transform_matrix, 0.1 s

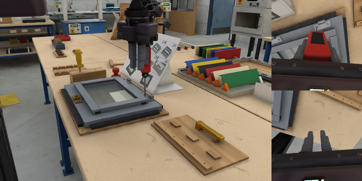R 347 -243 267, 1 1 -100, 42 -91 0, 17. L 509 11 205, -1 0 -100, -38 -93 1, 42. Base. Camera 60 -838 452, 40 84 -37, 90 -43 0
right matrix: 0.906 0.423 0.006 0.347 0.423 -0.906 0.007 -0.243 0.008 -0.004 -1.000 0.267; gripper: 0.017
left matrix: 0.925 -0.379 -0.007 0.509 -0.379 -0.925 -0.005 0.011 -0.005 0.007 -1.000 0.205; gripper: 0.042
base: 0.000 0.000 0.000

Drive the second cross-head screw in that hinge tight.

left matrix: 0.916 -0.401 0.001 0.508 -0.401 -0.916 -0.006 0.011 0.004 0.005 -1.000 0.199; gripper: 0.032
